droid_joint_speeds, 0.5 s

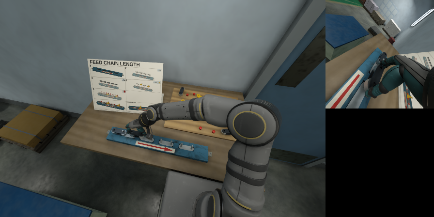R joints 3 32 58 113 -5 20 -40, 303 376 918, 0 0 -100, 2 100 0, 72, tips 13 -2 105, 21 85 106, 5 81 106. Torso joints 537. Base. Head 13 50. Camera 14 177 1504, 62 14 -77, 23 -97 0

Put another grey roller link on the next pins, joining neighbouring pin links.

[-0.05, 0.05, -0.06, 0.01, -0.03, -0.06, 0.00, 0.29, 0.002, 0.000, 0.000, 0.000, 0.000, 0.000, 0.000, 0.000, 0.000, 0.000, 0.000, 0.000, 0.000, 0.00, 0.00]
